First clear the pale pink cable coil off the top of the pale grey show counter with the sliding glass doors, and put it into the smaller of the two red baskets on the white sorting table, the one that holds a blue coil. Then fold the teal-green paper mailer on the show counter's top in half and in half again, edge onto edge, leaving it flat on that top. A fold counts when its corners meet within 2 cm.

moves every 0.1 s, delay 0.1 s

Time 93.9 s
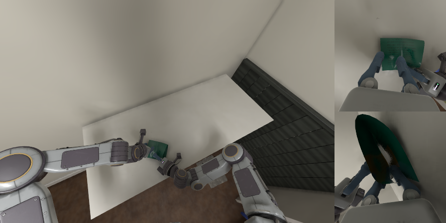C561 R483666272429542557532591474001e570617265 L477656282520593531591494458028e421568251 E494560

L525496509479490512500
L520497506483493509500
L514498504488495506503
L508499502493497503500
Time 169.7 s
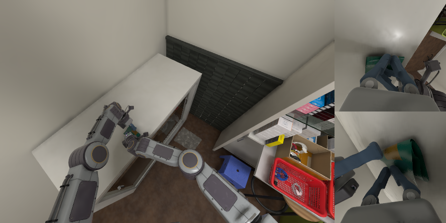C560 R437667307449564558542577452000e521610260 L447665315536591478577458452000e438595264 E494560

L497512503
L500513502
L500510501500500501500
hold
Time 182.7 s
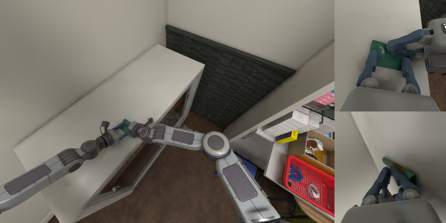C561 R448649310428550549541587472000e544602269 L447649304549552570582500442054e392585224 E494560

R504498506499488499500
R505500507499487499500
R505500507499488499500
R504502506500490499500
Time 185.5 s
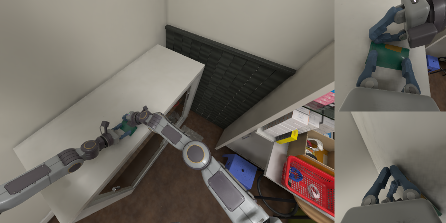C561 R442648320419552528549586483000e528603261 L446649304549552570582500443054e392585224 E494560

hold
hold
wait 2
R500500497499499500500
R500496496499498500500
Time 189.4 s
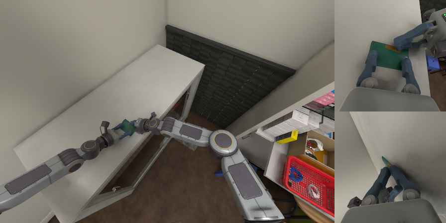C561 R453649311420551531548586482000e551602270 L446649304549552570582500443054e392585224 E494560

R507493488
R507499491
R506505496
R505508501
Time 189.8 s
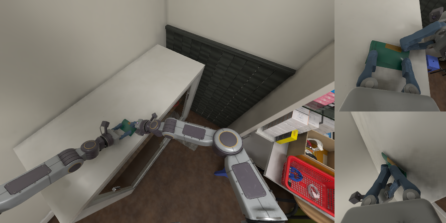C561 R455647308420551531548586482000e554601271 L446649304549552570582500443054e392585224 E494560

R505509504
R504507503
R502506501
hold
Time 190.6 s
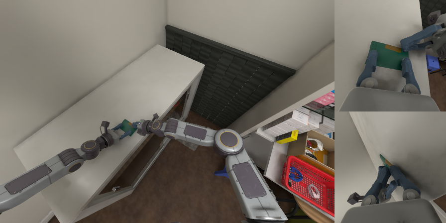C561 R457649308420551531548586482000e555602270 L446649304549552570582500443054e392585224 E494560

R505492488
R506499492
R505505497
R505508502
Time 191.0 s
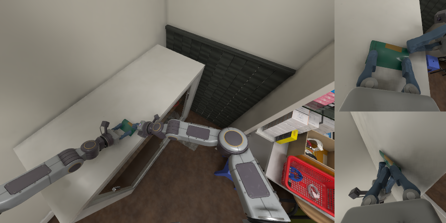C561 R458647306420551531548586482000e557600271 L446649304549552570582500443054e392585224 E494560

R505508504
R503507503
R502506501
hold
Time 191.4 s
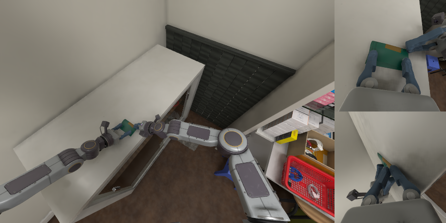C561 R459649307420551531548586482000e558601271 L446649304549552570582500443054e392585224 E494560

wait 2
L501500498
L500496497
L499491495498500501500
L496486492497500502504
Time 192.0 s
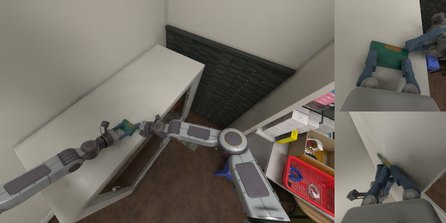C561 R459649307419551531547586482000e558602271 L446649304549553570582500443054e392585224 E494560

L491483487495500503500
L488483482493500505505
R501501500 L487484481492500505500
R502497499 L488486482493500505500
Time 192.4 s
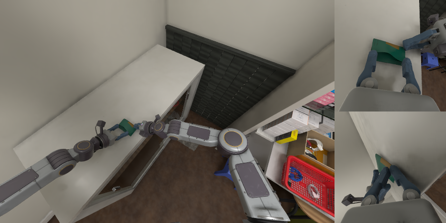C561 R459649307419551531547586482000e558602271 L444644300547557567582500443058e390582218 E494560

R504492497500501499500 L492491488495500503500
R506488494500503500500
R510487488500506500500e514495501
R514487484500508500500e520498500
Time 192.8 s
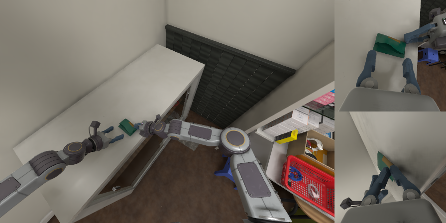C561 R461647306420551532548586481000e560600271 L441640295544563563582500443059e388580213 E494560

R516489481500509500500e519496500 L500500499
R515490483500508500500e516495500
R510494489500506500500e510496500
Re505498500
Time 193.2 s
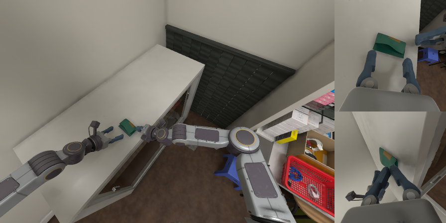C561 R465643300424551539546586477000e566598271 L440640295544564563582500443059e388580212 E494560

hold
hold
hold
R489497504500499500500 L500505503501501499493
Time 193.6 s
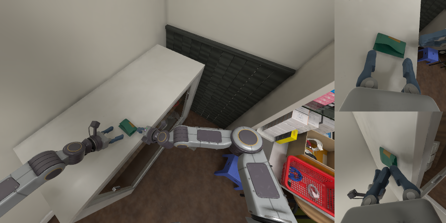C561 R467642299425551541545586475000e567598271 L440640295544564563582500443059e388580213 E494560

R478494508500498500500 L500508506503502498485
R468492513500497500500 L500511508504503497500
R463493516500495500500 L500511508505503497478
R462496518500494500500 L500512508505503497500
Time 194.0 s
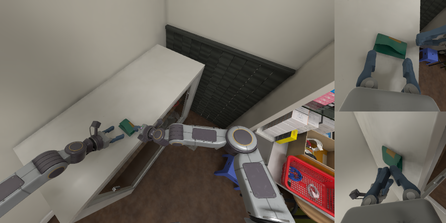C561 R461641301424551540546586476000e561597271 L441642297547561564581500441059e388581214 E494560

R462500520500493500500 L500512508505503497471
R468506518500493500500 L500512508505503496500
R475511514501494500500 L500511507505503496500
R485514507501496500500 L500508504
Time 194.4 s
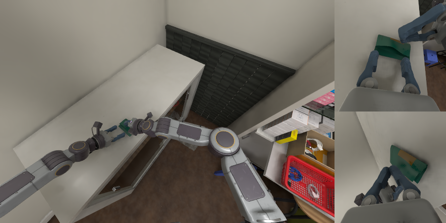C561 R447641308421552533548586480000e544598269 L441647300552555565578500438041e389584218 E494560

R494516502
R499515499
R502515498
R502513498
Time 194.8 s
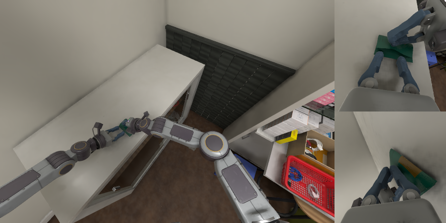C561 R444646309420551531548586482000e541600268 L441648301554553566577500437030e389585219 E494560

R501510499
hold
hold
L500500500
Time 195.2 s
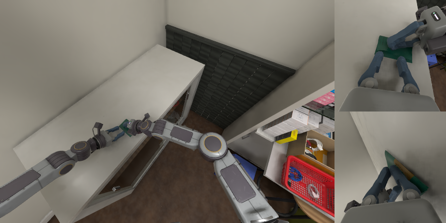C561 R445649309420551531548586482000e541602268 L441648301554553566578500437030e389585219 E494560

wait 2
L503501501500500500492
L506502502500500500487
L507504502
L506505502
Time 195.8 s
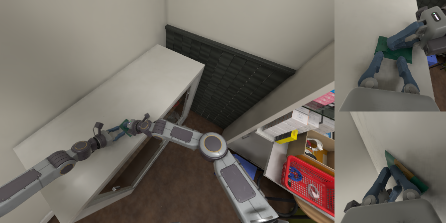C561 R445649309420551531548586482000e542602268 L442649301554553566577500437026e390585220 E494560

L504505502
L502504501
hold
L501504501
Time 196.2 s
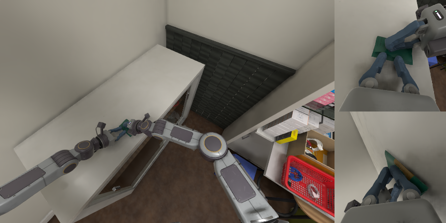C561 R445649309420551531548586482000e542602268 L443650302554552566577500437017e391585221 E494560

R500502498499499500500
R499502497499498500500
R498502496499497500500
R498502495500497500500
R498502496500497500500
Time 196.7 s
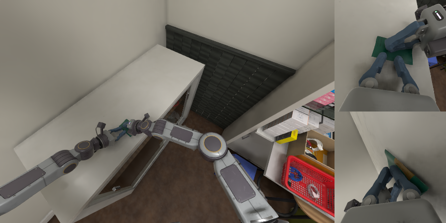C561 R444649308419551529548586483000e541603268 L443650302554552566577500437017e391585221 E494560

R498502496500497499500
R498502496499497499500
R498502495499497500500
hold
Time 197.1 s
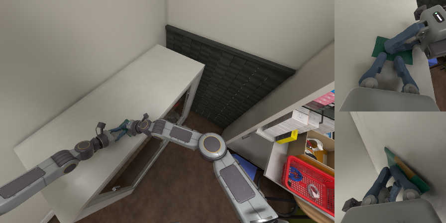C561 R443649307419551527549586484000e541602268 L443650302554552566577500437017e391585221 E494560

hold
hold
R500502499500499499500
hold
hold
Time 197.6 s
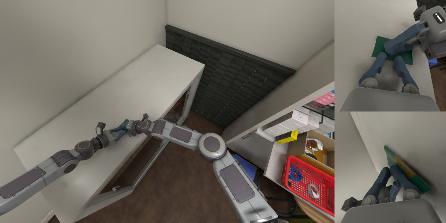C561 R443649307418551526549586485000e541602268 L443650302554552566577500437017e391585221 E494560

hold
R501499500500502500500
R502497501500504500500
R504496504
R506497507
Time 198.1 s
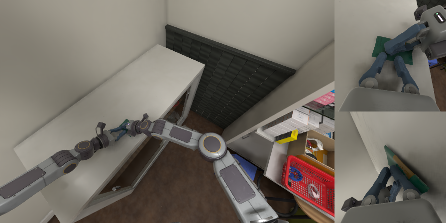C561 R443649307419551527549586485000e541602268 L443650302554552566577500437017e391585221 E494560

R506501507
R505504505
R503506502
R502507501
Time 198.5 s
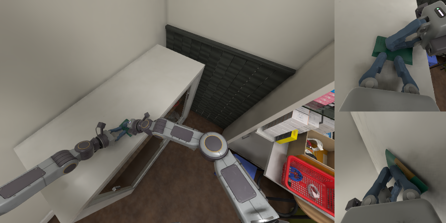C561 R445649309419551528549586484000e542602268 L443650302554552566577500437017e391585221 E494560

hold
hold
R500505500
R500505499
R499505497
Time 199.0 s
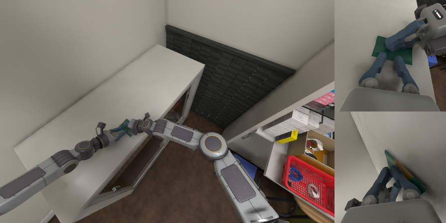C561 R445649309419551528548586484000e542602268 L443650302554552566577500437017e391585221 E494560

R498505497
R498505496
R498505496
hold
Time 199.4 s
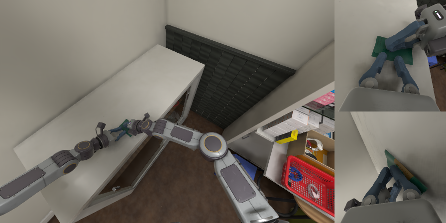C561 R445649309419551529548586484000e542602268 L443650302554552566578500437017e391585221 E494560

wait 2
R500505498
R500504499 L501503500500500500503
L500500498
R500503499 L498497496500500500515
L495494492499500501500
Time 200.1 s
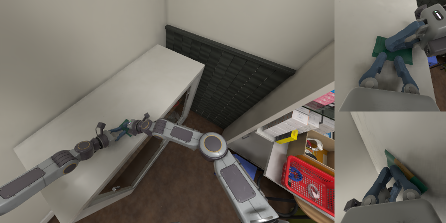C561 R445649308419551529549586484000e542602268 L443650302554552566577500437019e390585221 E494560

R500502499 L493491488499500501516
R501498500 L493489487497500502500
R501493500 L494486489495500504519
R502488500 L496484491494500505500
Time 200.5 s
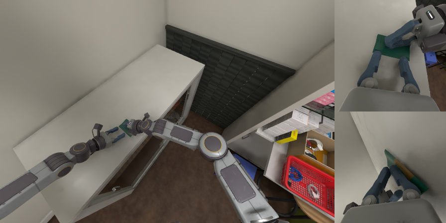C561 R445649308419551528549586484000e542602268 L441647298553554565578500437044e389585216 E494560

R503485500500501500500e507495503 L496484493494500505500
R509483498500504500500 L498489495
R517482495500507500500
R527484490500510500500 L500499499
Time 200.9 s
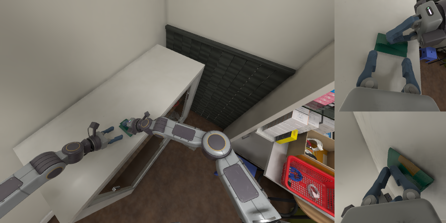C561 R446644308420551530549586483000e544600269 L439642296550561562578500437055e388582212 E494560

R533490486500511500500
R536497482500511500500
R536503481500511500500
R533505482500510500500
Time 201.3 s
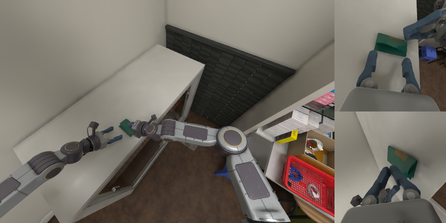C561 R456640304424551539546586477000e556597271 L439641295550561561578500437055e388582212 E494560

R528505484499508500500
R518504490
R509502495500502500500
hold
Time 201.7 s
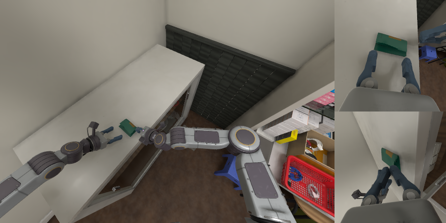C561 R467641298428552547543586472000e565597271 L439641295550561561578500437055e388582212 E494560

hold
hold
R496503511500498501500 L501500500498498497497
R491505522500496501500 L502500501495495493491
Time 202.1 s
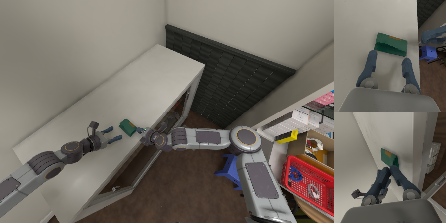C561 R467641298428551547543586473000e565597271 L439641295550561561578500437055e388582212 E494560

R485507531500495501500 L502501502492490487500
R481508533501495501500 L503501502490486483487
R477510531 L504501502487482478500
R475511528501498501500 L504501503485480474487
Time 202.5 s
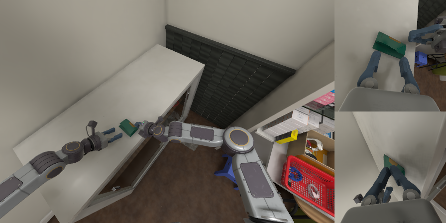C561 R461645310425550543544586475000e558599271 L441642296552559562584477451037e388583212 E494560

R478513519 L505502504483478471500
R484514511 L505502504482477470490
R492510504 L506503504481476470500
R497505501500500500500 L507503505481476470496
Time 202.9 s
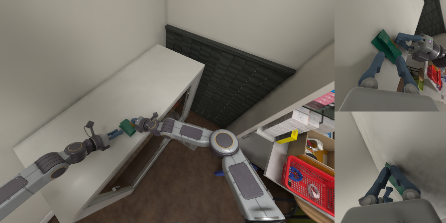C561 R454649315424550543544587476000e550602270 L442642297554554564579441482023e388585213 E494560

L507505507480477471500
L508506508480479473500
L508506508481481476500
L507506507484484479500
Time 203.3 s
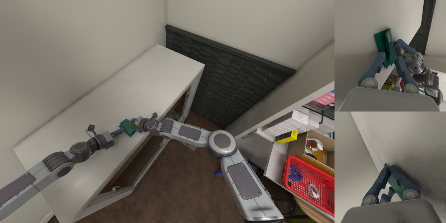C561 R454649315424550542544587476000e550603270 L445644300555552566556419517021e389586217 E494560

L505505506487487484500
L504504504491491488500
L502502502495495493500
hold
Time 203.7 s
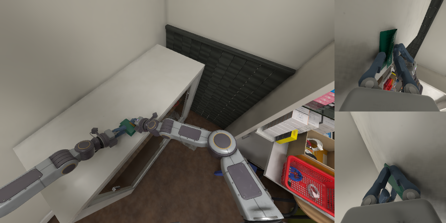C561 R454649315424550542544587476000e550603270 L446646302555551566540414533021e390586219 E494560

L500500500499499499500
hold
hold
hold
L502500503
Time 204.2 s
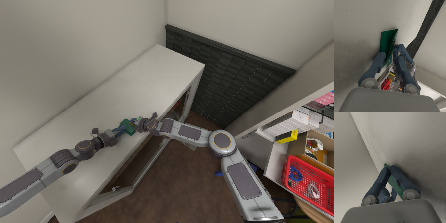C561 R454649315424550542544587476000e550603270 L446646302554551566538414535021e390587220 E494560

L504501505
L506501507
L506501507e503502508
L506500506e502505506
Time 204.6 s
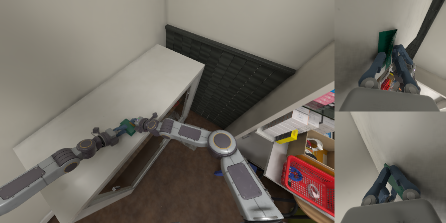C561 R454649315424550542544587476000e550603270 L448646303555551566538414535021e390586221 E494560

Re501503499 L505500506e502506503
L504499506e502506505
L504500506e501505503
hold
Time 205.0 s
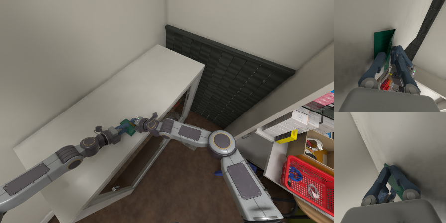C561 R454649315424550542544587476000e550604270 L449646305555551566538414535021e391588223 E494560

hold
hold
hold
L500501500500500500479
L500502500
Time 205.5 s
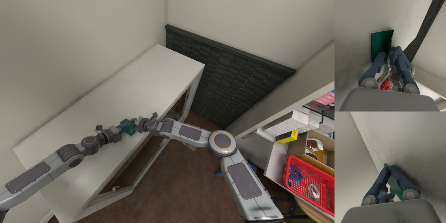C561 R454649315424550542544587476000e550603270 L450646306554551566538414535021e391589224 E494560

L500503499
L500503499
L499503499
hold
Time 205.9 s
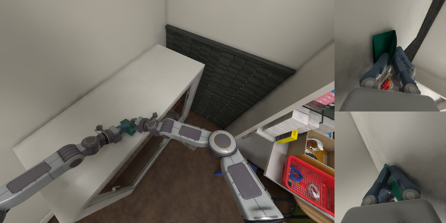C561 R454649315424550542544587476000e550603270 L450646306554551566538414535002e391589224 E494560

L499502500
L500501500
hold
R501499501 L500499500500500501500
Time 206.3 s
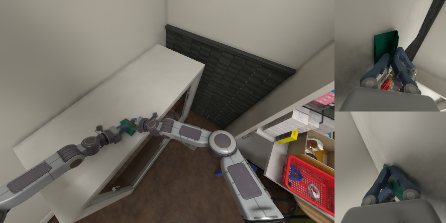C561 R454649315424550542544587476000e550603270 L450647306554551566538414535001e391589224 E494560

R506495505500498500500 L500493499502503503500
R512490509500496500500 L499485498505505507500
R516487512500495500500 L499478498509509511500
R516486511500495500500 L498477498513512515500
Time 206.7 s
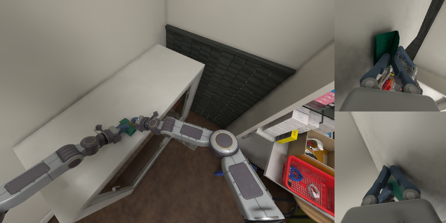C561 R457647317423550540544587477000e553601270 L450644305554552566543415531001e391587222 E494560

R511490508500496500500 L498479499516516520500
L499481499520518524500
L499484500523521528500
L499486499525524531500
